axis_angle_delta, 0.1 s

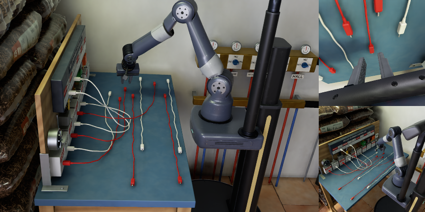R 497 -246 77, 8 -48 -87, 98 17 0, 28. Base. Camera 448 1558 900, -7 -88 -47, -100 4 6

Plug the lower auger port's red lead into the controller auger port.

position: 0.7 -3.4 -1.4; rotation: -0.15 -0.12 -0.98 3.6
base: 0.0 0.0 0.0
